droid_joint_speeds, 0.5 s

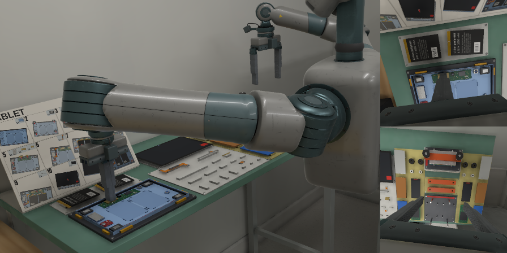R joints 120 72 -98 99 -77 108 44, 512 -511 200, 0 0 -100, -25 -97 0, 128. L joints 109 45 -118 99 -79 74 40, 619 295 17, 0 0 -100, -17 -99 0, 0. Torso joints 605. Base. Camera -238 1055 548, 57 -77 -29, -82 -57 -8

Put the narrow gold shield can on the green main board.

[0.00, 0.01, 0.00, 0.01, 0.00, 0.00, 0.00, 0.00, 0.05, -0.26, 0.05, 0.01, 0.20, 0.10, 0.21, 0.72, 0.001, 0.000, 0.000, 0.000]
